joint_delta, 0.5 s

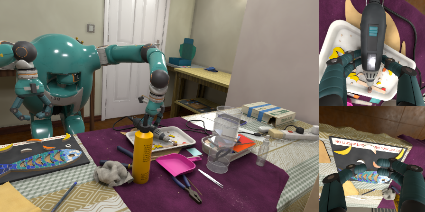R joints 96 69 -46 118 87 -100 -33, 490 -185 99, 14 4 -99, -21 98 1, 21, tips 0 -20 129, 12 18 131, -12 18 131. L joints 127 52 -105 60 -65 88 140, 622 238 45, -18 8 -98, -34 93 13, 39, tips 0 27 145, 12 -29 147, -12 -28 147. Torso joints 335. Base. Camera 1338 -272 450, -76 57 -32, 57 82 11

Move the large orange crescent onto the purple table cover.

R480480475470502500142501t500500500i500500500m500500500 L501500500500500501500485t500469486i500527491m500527491 B500500500
